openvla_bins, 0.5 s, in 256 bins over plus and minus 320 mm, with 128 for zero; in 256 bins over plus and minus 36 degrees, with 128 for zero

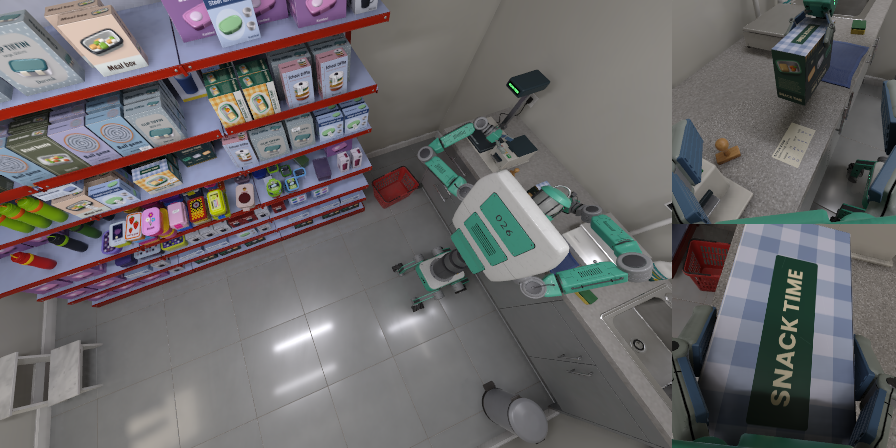R 1267 -157 1483, -29 -49 82, 93 -34 13, 92. L 1015 -455 1471, 76 65 -2, -60 68 -42, 116. Base. Camera 1529, -1 -39 -92

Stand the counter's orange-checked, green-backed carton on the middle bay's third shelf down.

128 121 111 128 128 128 192 128 120 111 128 128 128 255 128 128 128
